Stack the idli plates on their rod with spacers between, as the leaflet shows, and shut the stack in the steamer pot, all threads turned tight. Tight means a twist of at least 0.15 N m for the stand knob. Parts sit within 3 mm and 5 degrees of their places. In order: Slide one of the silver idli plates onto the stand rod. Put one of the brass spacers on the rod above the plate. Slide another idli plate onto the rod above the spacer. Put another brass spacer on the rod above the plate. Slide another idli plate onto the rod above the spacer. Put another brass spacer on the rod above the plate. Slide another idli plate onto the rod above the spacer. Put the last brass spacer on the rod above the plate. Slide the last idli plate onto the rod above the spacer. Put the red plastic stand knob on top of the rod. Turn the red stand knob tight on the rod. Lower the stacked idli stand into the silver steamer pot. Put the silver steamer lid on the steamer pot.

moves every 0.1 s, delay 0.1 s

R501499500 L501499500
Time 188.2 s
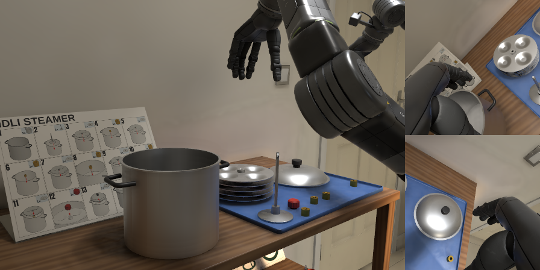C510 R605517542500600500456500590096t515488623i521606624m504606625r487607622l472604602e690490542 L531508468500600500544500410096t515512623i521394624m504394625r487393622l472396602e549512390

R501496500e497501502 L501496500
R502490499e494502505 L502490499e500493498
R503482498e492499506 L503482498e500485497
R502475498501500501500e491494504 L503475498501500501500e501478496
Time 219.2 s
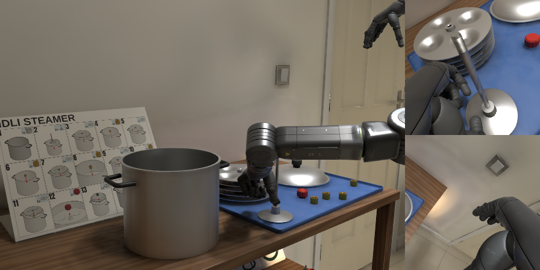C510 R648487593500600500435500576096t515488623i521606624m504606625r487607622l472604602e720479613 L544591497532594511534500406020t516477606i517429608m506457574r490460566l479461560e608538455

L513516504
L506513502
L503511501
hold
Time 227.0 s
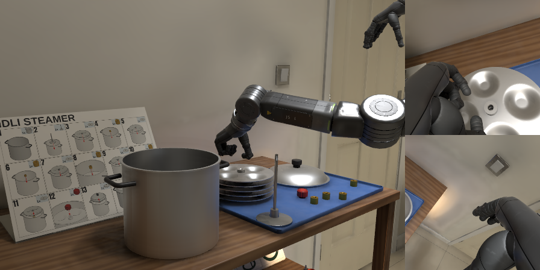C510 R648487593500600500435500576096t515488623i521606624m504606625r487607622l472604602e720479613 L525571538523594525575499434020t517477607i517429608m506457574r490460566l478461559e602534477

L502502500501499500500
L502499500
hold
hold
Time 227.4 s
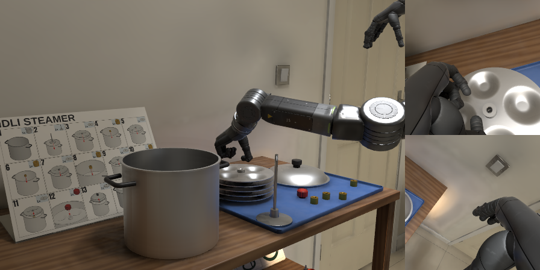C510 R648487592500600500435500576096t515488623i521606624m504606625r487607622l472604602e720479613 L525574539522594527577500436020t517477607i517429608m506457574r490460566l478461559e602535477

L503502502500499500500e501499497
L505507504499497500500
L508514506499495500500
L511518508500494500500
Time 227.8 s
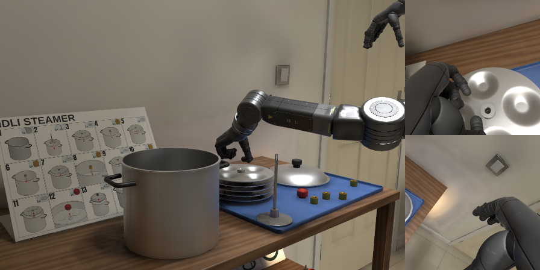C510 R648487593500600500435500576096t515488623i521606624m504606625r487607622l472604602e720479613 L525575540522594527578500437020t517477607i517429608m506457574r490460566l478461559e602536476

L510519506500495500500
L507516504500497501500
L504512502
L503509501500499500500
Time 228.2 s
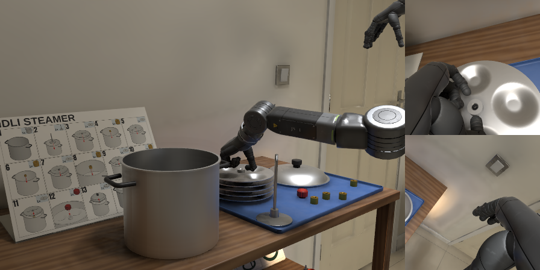C510 R648487593500600500435500576096t515488623i521606624m504606625r487607622l472604602e720479613 L528582543520594528582500443020t517477607i517429608m506457574r490460566l478461559e604540473

L502504501
L502503500500500500500
hold
Lt500498500i500503500
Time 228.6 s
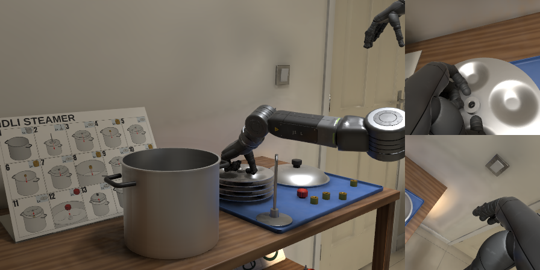C510 R649487593500600500435500576096t515488623i521606624m504606625r487607622l472604602e720479613 L528584543519594528582500443020t517477606i517429607m506457574r490460566l478461559e604541473

Lt501492500i501508500
Lt500488500i501512500
Li500505500
Lt499497500i500501499
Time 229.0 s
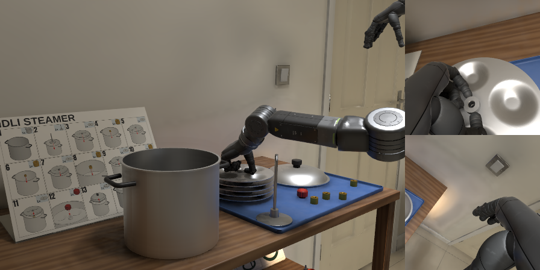C510 R649487593500600500435500576096t515488623i521606624m504606625r487607622l472604602e720479613 L528584543519594528582500443010t518471606i518436608m507457574r490460566l478461559e604541473

Lt500497497i502507496m500500498r500500498l501500498
Lt500491495i503514492m500500497r500500497
Lt501489495i503515492m500500497r500500497l501500497
L502500500t501486494i503517492m500500497r500500497
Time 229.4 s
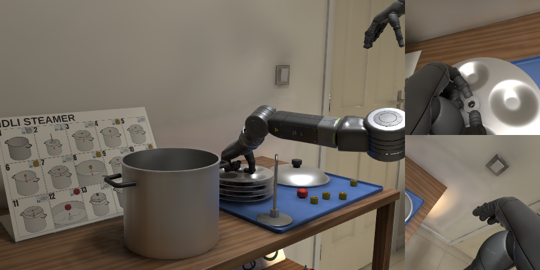C510 R649487593500600500435500576096t515488623i521606624m504606625r487607622l472604602e720479613 L528585543519594528582500443009t518471605i518436607m507457572r490460565l479461558e604541473

L502496500t501485494i503518492m500500497r500500497l500500498
L502489500m500500497r500500497l500500498
L503480496i499517490m500500497r500500497l500500498
L505470491500501500500t502487494i501516491m500500497r500500497l500499498
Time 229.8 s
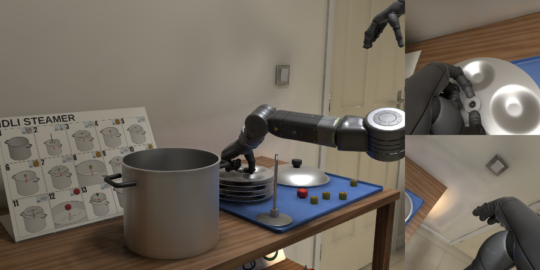C510 R648487593500600500435500576096t515488623i521606624m504606625r487607622l472604602e720479613 L529584543520594528582500443008t517470606i520437609m507457569r490460561l479460555e604540473

L508462482500502500500t502491495i500512493m500500497r500499497l500499498
L509456476501503500500t502490495m500500497l500499498
L510454471501504500500t502488494i503514492m500499498
L511453470500504500500t501486493i503516491m500499498r499499499l500499499
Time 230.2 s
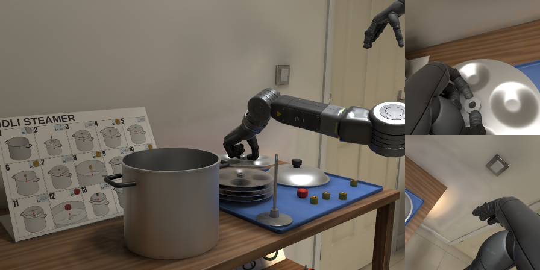C510 R649487593500600500435500576096t515488623i521606624m504606625r487607622l472604602e720479613 L531571537520594528581500441009t518471607i518437609m507457565r491460558l479459552e604536465

L512455468500504500500t501485492i503517490m500499499l500499499
L513458466500504500500m500499499r500499499
L514465460500505500500r500498499
L516472455500505500500
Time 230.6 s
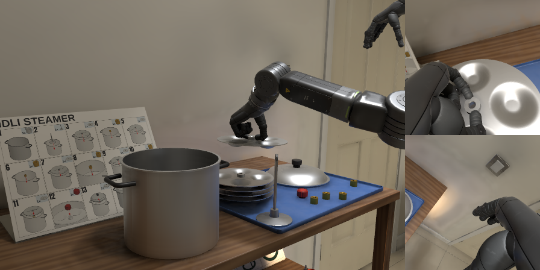C510 R648487593500600500435500576096t515488623i521606624m504606625r487607622l472604602e720479613 L535554525521594527578500437009t518471607i518437609m507455563r490459557l478458551e606529454

L517483450500505499500
L518491449500505499500
L517499453500504499500
L515503459500503500500e522460468
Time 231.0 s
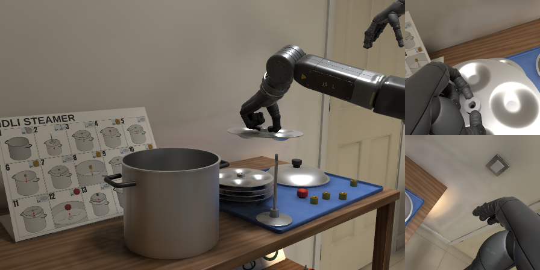C510 R648487593500600500435500576096t515488623i521606624m504606625r487607622l472604602e720479613 L541547506523594525574500432010t518470607i518437609m507455563r490457556l478458551e612520439

L511505470500502500500e517471480
L507503481e509484490
L504502491
hold
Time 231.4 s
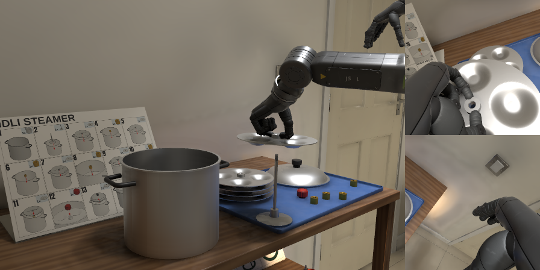C510 R649487592500600500435500576096t515488623i521606624m504606625r487607622l472604602e721479613 L546549494524594525571500430010t518470607i518437609m507455563r490457556l478458551e620507430

hold
hold
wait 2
L501504500
L501510500
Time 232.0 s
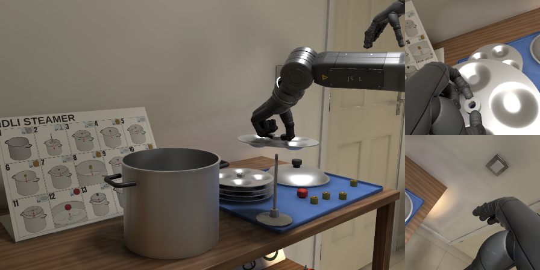C510 R649487593500600500435500576096t515488623i521606624m504606625r487607622l472604602e720479613 L546549493524594525571500430010t518470607i518437609m507455563r490457556l478458551e620506429

L500517500
L500518500
L501516500
L501511501
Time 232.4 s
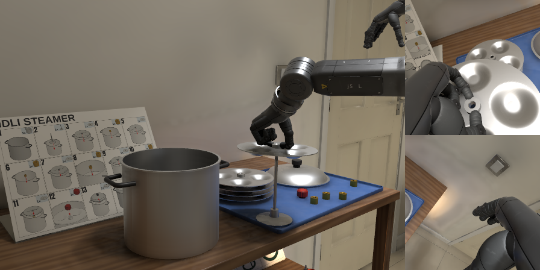C510 R649487593500600500435500576096t515488623i521606624m504606625r487607622l472604602e720479613 L546555492524594524571500430010t518470607i518437609m507455563r490457556l478458551e620507430

L502508501
L501510501
L501518500
L501526500
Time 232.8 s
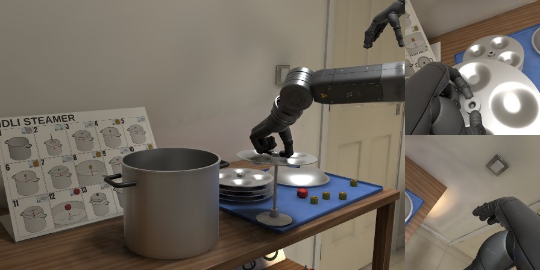C510 R649487593500600500435500576096t515488623i521606624m504606625r487607622l472604602e720479613 L546560493524594525571500430010t518470607i518437609m507455563r490457556l478458551e620507430

L501531500
L501533500
L502533501
L502533501
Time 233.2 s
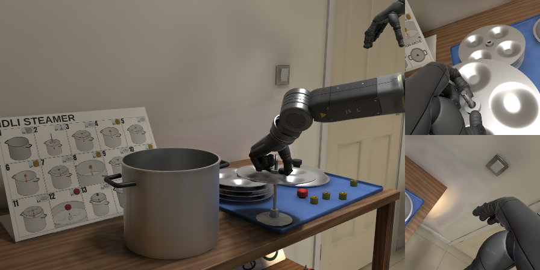C510 R649487593500600500435500576096t515488623i521606624m504606625r487607622l472604602e720479613 L545572493524594525571500430010t518470607i518437609m507455563r490457556l478458551e618510431

L501533500
L501533500
L501528500
L502523500
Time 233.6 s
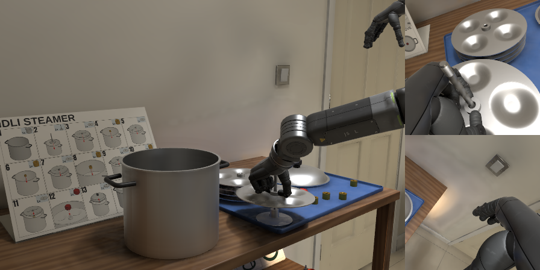C510 R649487593500600500435500576096t515488623i521606624m504606625r487607622l472604602e720479613 L545586493524594525571500430010t518470607i518437609m507455563r490457556l478458551e616515433

L501515500
L501509500
L501503500
hold
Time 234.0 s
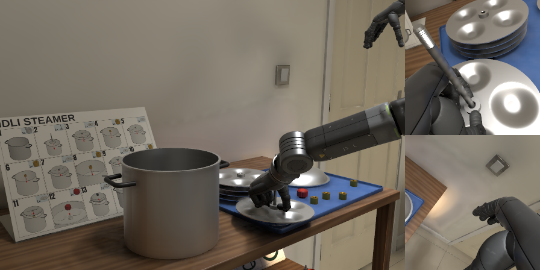C510 R649487593500600500435500576096t515488623i521606624m504606625r487607622l472604602e720479613 L545594493524594525571500430010t518471607i518437609m507455563r490457556l478458551e615518435

hold
hold
L501499500
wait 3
Lt501490496i502511494
Lt500498499i500502499
Lt500501500i500499500
Lt500502500i500498500
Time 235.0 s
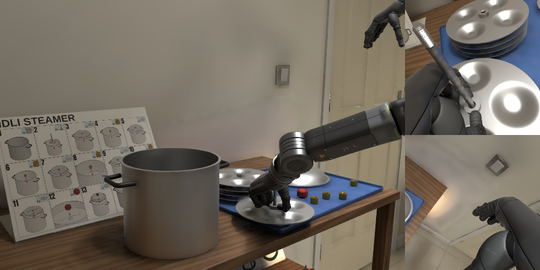C510 R649487593500600500435500576096t515488623i521606624m504606625r487607622l472604602e720479613 L545594493524594525571500430010t518471607i518437609m507455563r490457556l478458551e615518435

Lt500503500i500498500
L501499501t500503500i500498500
Lt499504500i499494500m500501503r500501502l500501502
Lt499502500i499494500m500502507r500501504l500501503
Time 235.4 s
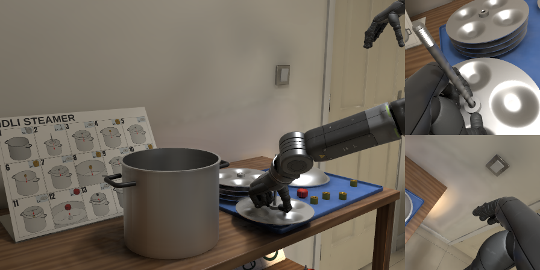C510 R649487593500600500435500576096t515488623i521606624m504606625r487607622l472604602e720479613 L545594492524594524571500430014t518474607i518434608m507455563r490457556l478458551e615518435

Li499495500m500502507r500503505l501502506
Li499498499m500500506r500501506l500501504
L500498499t499502500i499496499m500499505l500500503
L497494496i499498500r500499503l500500502
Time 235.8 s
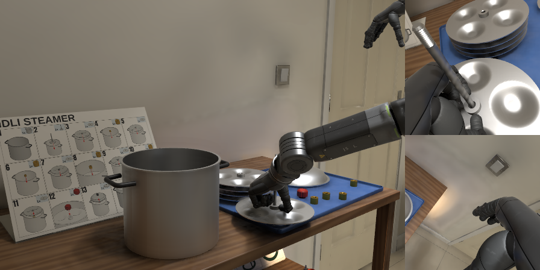C510 R649487593500600500435500576096t515488623i521606624m504606625r487607622l472604602e720479613 L545594493524594525571500430018t517476607i517429608m507457571r490460563l478460557e615518435

L494487492i500500501r500500502
L490477488i500502500r500500502
L488465487500502500500m500500501l501500501
L491453491500506500500r500500501
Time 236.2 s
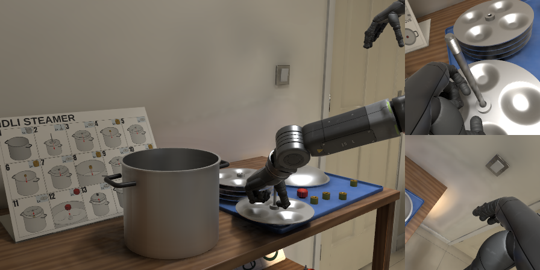C510 R648487593500600500435500576096t515488623i521606624m504606625r487607622l472604602e720479613 L542588489524594525571500430021t516478607i517428608m507456574r490459565l478460558e615518435

L497445496500509500500
L500442499500510500500l500501501
L501441500500510500500
L501441501500510500500
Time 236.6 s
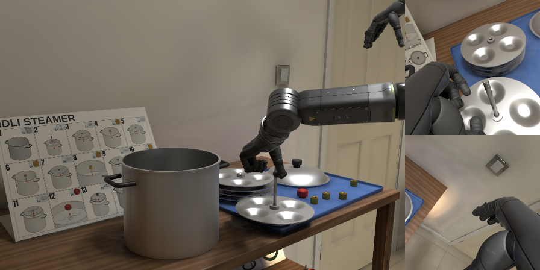C510 R649487593500600500435500576096t515488623i521606624m504606625r487607622l472604602e720479613 L540567487527594522563500422020t516478607i517429607m507456574r490459566l479461559e615516435

L502441501500510500500
L503441502500511500500
L506442505500511500500
L513445511500512500500
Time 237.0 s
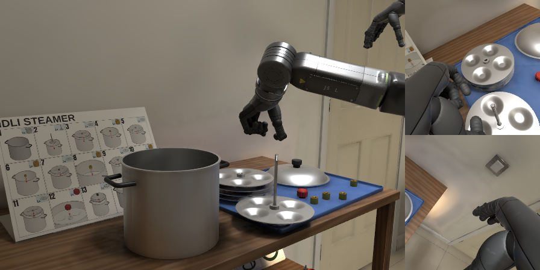C510 R649487592500600500435500576096t515488623i521606624m504606625r487607622l472604602e720479613 L541544487529594518551501414020t516478607i517429607m507456574r490459566l479461560e611518441

L522451518499513500500
L532461526499514500500
L539473531500514500500e500498499
L544485534500512499500e504500490
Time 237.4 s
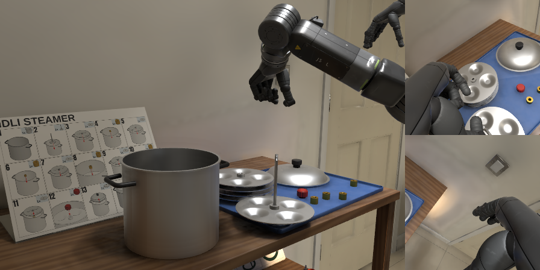C510 R649487593500600500435500576096t515488623i521606624m504606625r487607622l472604602e720479613 L550527495531594512535500406020t516478607i517429607m507456574r490459566l479461560e607517449

L546493536500511499500e506500487
L547498537500510499500e505502490
L547499538501510499500e503501493
L547500538501510499500
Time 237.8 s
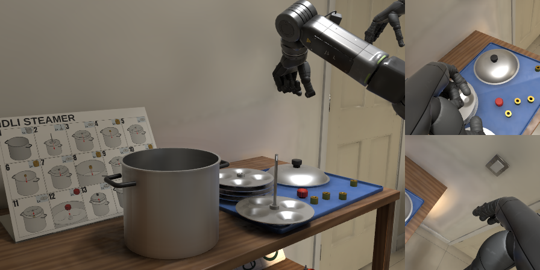C510 R649487592500600500435500576096t515488623i521606624m504606625r487607622l472604602e720479613 L567524509533594506521499402020t516478607i517429607m507456574r490459566l479461560e609517445

L546500537501510499500
L547502537501511500500
L546507537501511500500
L543517534500512499500
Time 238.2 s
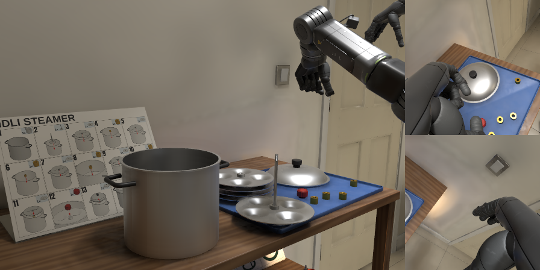C510 R649487593500600500435500576096t515488623i521606624m504606625r487607622l472604602e720479613 L584525523533594502506500400020t516478607i517429607m507456574r490459566l479461560e609518446

L537528530500513499500
L528540523500513499500
L519549515501513500500
L511554507501512500500
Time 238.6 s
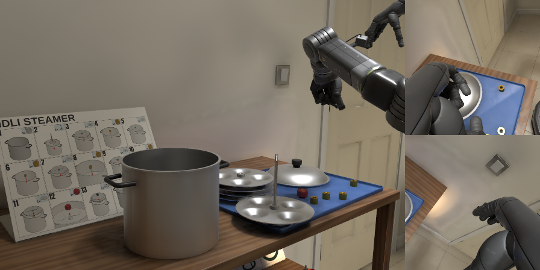C510 R649487593500600500435500576096t515488623i521606624m504606625r487607622l472604602e720479613 L597538534534594496489499401020t516478607i517429607m507456574r490459566l479461560e607522449

L505555503501511500500
L502556501500510500500
L501556500500509500500
L501557500500510500500e501515505
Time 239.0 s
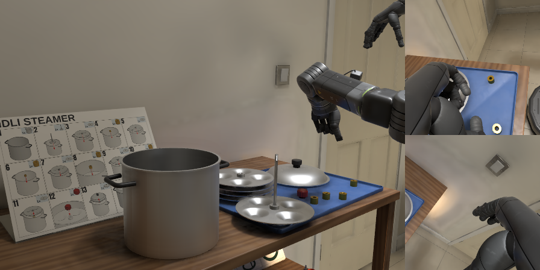C510 R648487593500600500435500576096t515488623i521606624m504606625r487607622l472604602e720479613 L599560535533594491474500403020t516478607i517429607m507456574r490459566l479461560e608528450

L502555500500510500500e500515508
L502552500500509501500
L501543500500507501500
L501530500500505501500
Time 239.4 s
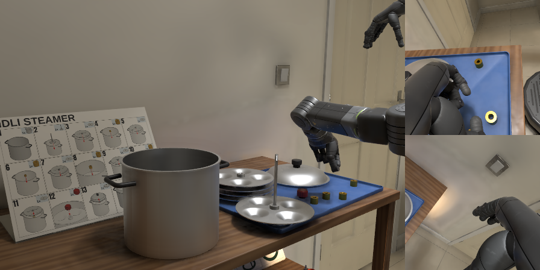C510 R648487593500600500435500576096t515488623i521606624m504606625r487607622l472604602e720479613 L599582535532594487462500407020t516478607i517429607m507456574r490459566l479461560e608534453

L501517500500504500500
L502507500
hold
hold
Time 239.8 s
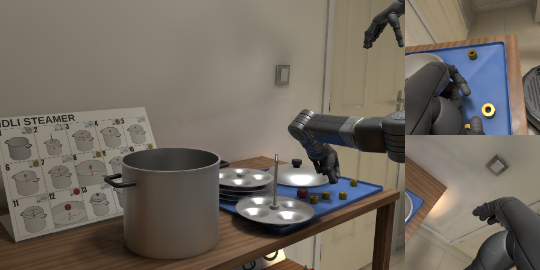C510 R648487593500600500435500576096t515488623i521606624m504606625r487607622l472604602e720479613 L599589535532594485458500409020t516478607i517429607m507456574r490459566l479461560e608538455

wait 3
L500498500
hold
L500499500
hold
